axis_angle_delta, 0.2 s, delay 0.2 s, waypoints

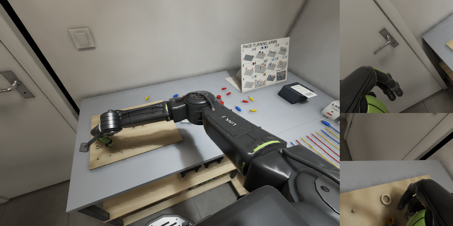R 518 108 30, 0 0 -100, 80 59 0, 13, tips 18 27 106, 17 67 108, 6 43 74, -10 40 66, -22 39 59. L 427 418 342, 0 -1 -100, -100 -1 0, 33, tips 15 -23 124, 24 -70 125, 6 -71 125, -10 -40 66, -21 -39 60. Base. Head -23 46. Camera 97 -28 573, 64 -27 -72, -39 -92 0

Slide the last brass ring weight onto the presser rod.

right position: 0.0 -0.1 -2.1; gripper: 1.4; index: 0.0 0.0 0.0; middle: 0.0 0.0 0.0; ring: 0.0 0.0 0.0; little: 0.0 0.0 0.0
left position: 0.0 0.0 0.0; rotation: 0.56 -0.83 0.05 0.3; gripper: 3.4; thumb: 0.0 0.0 0.0; index: 0.0 -0.1 0.0; middle: 0.0 0.0 0.0; ring: 0.0 0.0 0.0; little: 0.0 0.0 0.0
base: 0.0 0.1 0.0
